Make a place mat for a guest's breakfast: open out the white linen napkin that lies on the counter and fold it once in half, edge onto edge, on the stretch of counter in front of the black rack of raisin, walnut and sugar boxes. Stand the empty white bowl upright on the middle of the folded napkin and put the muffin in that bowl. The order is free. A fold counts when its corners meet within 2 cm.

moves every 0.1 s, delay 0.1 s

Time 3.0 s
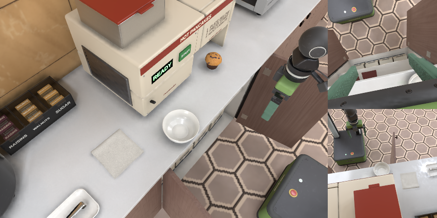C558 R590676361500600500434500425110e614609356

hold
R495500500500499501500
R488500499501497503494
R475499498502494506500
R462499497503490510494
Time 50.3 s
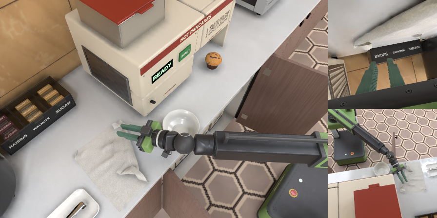C558 R460724361408527527471500404023e548706342

R505502458500476499500
R504505460500477498500
R504510457500478495500
R504515456500479493500
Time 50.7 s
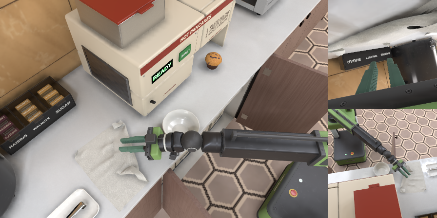C558 R462725347404528501499500400023e551706344

R503518464500485492500
R501517476500492492500
R500512488
R500507495
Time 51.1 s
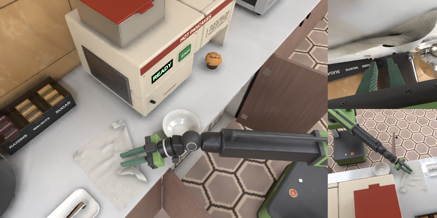C558 R463731336408536486515500401023e549706343

hold
R500501500500500499500
hold
hold
R500504500501500498500
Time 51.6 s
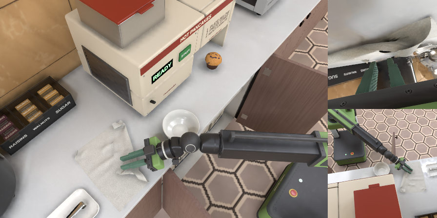C558 R463732335409538486515500401023e549706343

R500509500501500496500
R499514500501500494500
R499516500501500492500
R499515501501500493500
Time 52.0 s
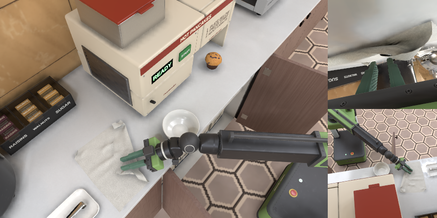C558 R462734335410542486515500401023e548706342

R500513500501500494500
R500509501501500496500
hold
R500502500500500499500
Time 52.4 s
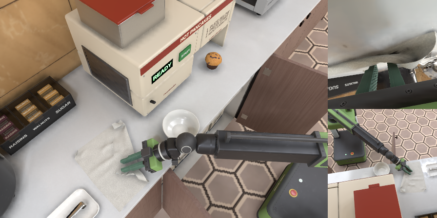C558 R462739335414549487515500401023e545706342

R500501500
hold
hold
R500501500500500500490
R500501500500500500490
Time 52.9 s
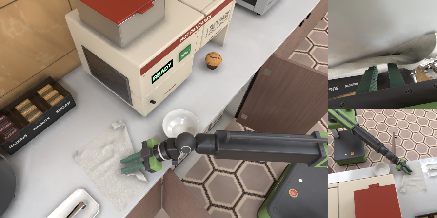C558 R462739335414549487515500401021e545706342

R500501500500500500493
R500501500500500500494
hold
R500501500500500500495
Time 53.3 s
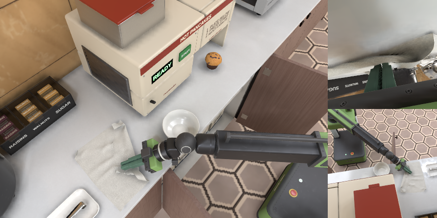C558 R462739335414549487515500401004e545706342

hold
R500500500
R500495501500501502500
R502489503499502505500
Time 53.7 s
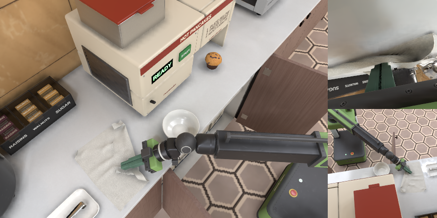C558 R462739335414549487515500401002e545706342

R504482505499505509500
R506478507499507510500
R507479508499509510500
R507483508500510508500
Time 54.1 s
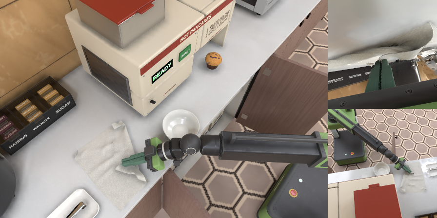C558 R464733337408539493507500400002e551706340

R505489506
hold
hold
hold
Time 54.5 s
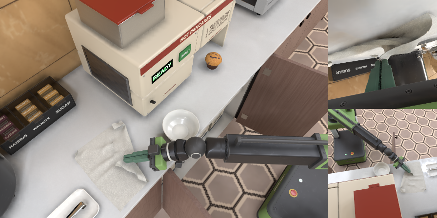C558 R465730339406535499501500400002e553706338

R504495504500505502500
R508490508500511504500
R513487512500517506500
R516485513501520506500
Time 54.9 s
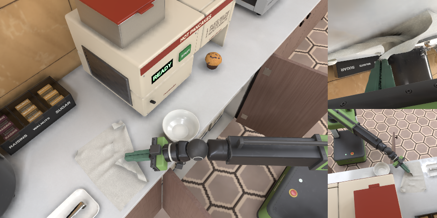C558 R468728341406532508491500400002e556706335

R519486515501523506500
R524489517501528505500
R528492519501534503500
R532494518501537502500
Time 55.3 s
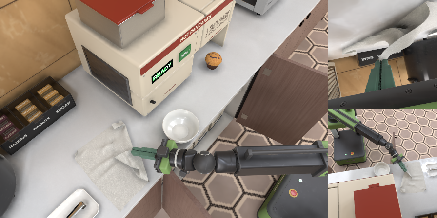C558 R475725346411527537462500408002e560706323

R535496516501538502500
R538500512500538500500
R539506508498538498500
R540513505496538496500
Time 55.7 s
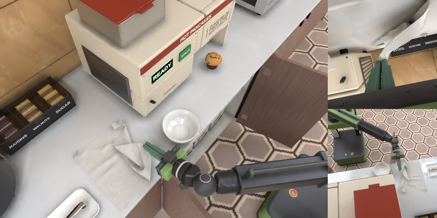C558 R488724350435527571427499432002e556706307

R540518502494537495500
R538521499492535495500
R535523496490531495500
R529525495489525495500
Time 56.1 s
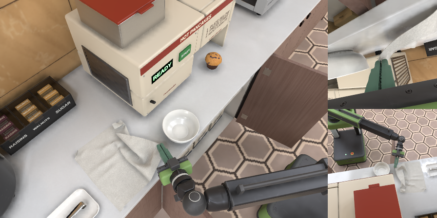C558 R499729351465534587407499463002e549706298

R523524495489519496500
R516521497490512497500
R510517498492507498500
hold
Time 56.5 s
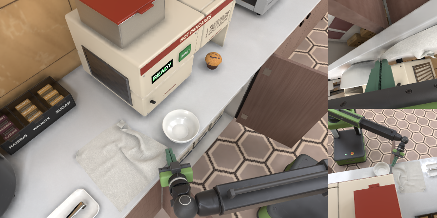C558 R507736349484545588401500483002e542706295

hold
hold
hold
R500502500499500498500
R500503500499499496510
